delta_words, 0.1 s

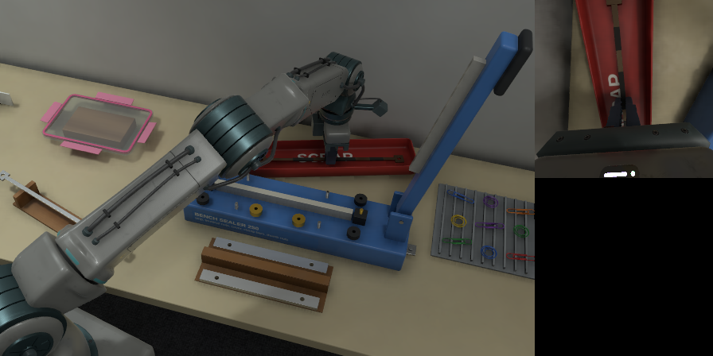R 154 933 890, 1 100 0, 5 0 -100, 7. Base. Camera 951, 1 75 66, 100 -2 0

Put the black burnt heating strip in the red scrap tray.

R right 0 open 19 B500500500
